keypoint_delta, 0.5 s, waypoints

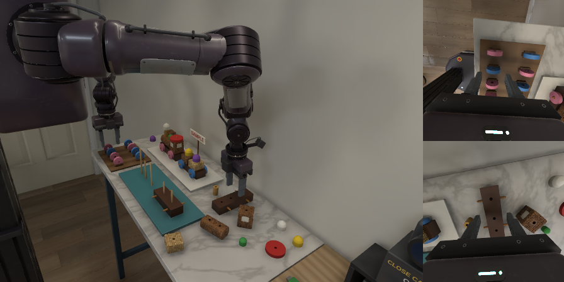R 101 535 771, 5 100 3, 51 0 -86, 57. L -400 531 1056, 0 100 0, 82 0 57, 51. Base. Camera 604, 2 43 90, 100 -4 0

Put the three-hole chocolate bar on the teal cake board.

R506511504497501498507500505 L500500500 B500500500
